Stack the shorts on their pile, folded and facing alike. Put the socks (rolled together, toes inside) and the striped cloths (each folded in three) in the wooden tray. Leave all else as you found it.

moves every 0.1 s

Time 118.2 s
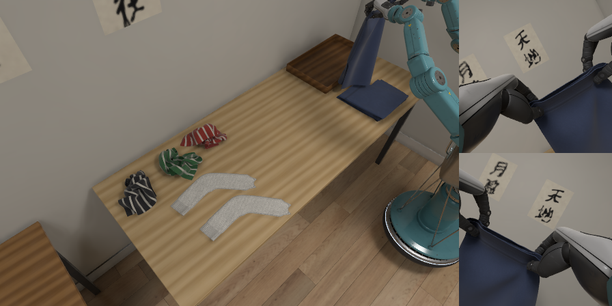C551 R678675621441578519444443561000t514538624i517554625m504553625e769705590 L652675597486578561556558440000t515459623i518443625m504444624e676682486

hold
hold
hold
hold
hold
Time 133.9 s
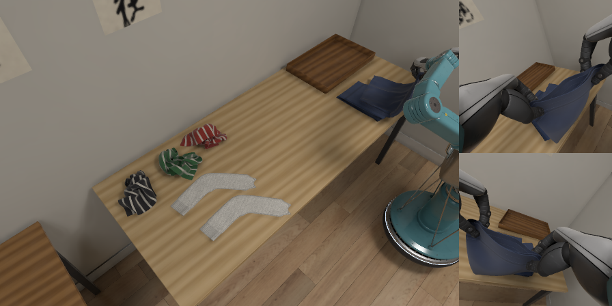C551 R740723562469595494462493592000t515538624i522553625m505553625e800697603 L709723549526595518538506408000t515459623i517443625m504445624e663687458

R486500493e500484493 L487501491499499500500
R486500493499498499500e498486493 L486501491499498500500
R486500493e497486493 L486500491
R486500493499498500500e496487492 L487500491499498500500
R486500493e498485491 L487500491
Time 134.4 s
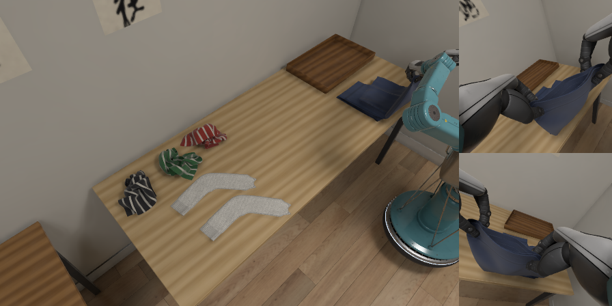C551 R733723558470595492459495591000t515538624i522553625m505553625e799689599 L702723544526595517541505409000t515459623i517443625m504445624e661690452

R486500493499498500500e498486491 L486500491499499499500
R486500493e493491492 L486500491499498499500
R485499493499498500500 L486500491
R485500493 L487500491499499500500
R487501495499498500500 L488501493499498500500
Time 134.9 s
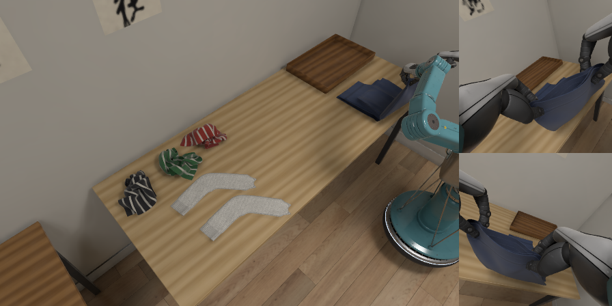C551 R725724554471595490457496590000t516538624i522553625m505553625e795685595 L694724539527595517543504410000t515459623i517443625m504445624e660694445

R492505503500497501500 L494504500500496501500
R498508513502495502500 L500509507501495501500
R502511519502494502500 L505511512502495501500
R501511519502494501500 L505511512502494501500
R501511518502494501500 L505511511502494502500
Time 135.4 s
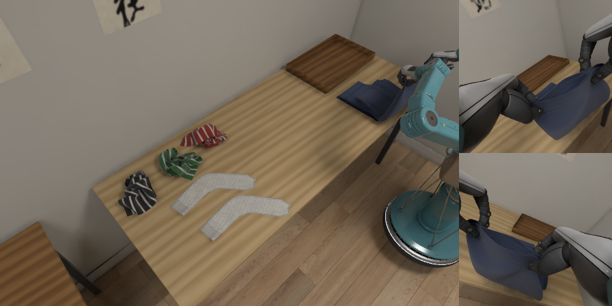C551 R724728562470595490448493585000t516538624i522553625m505553625e798691600 L695728544523595521552507415000t515459623i517443625m504445624e660694448

R501511518502494501500 L504511511502494502500
R501511518502494501500 L505511512502494501500
R501510517502495501500 L505511511502494501500e502494513
R501506511502497501500e508513506 L503507507502496501500
Re502507503
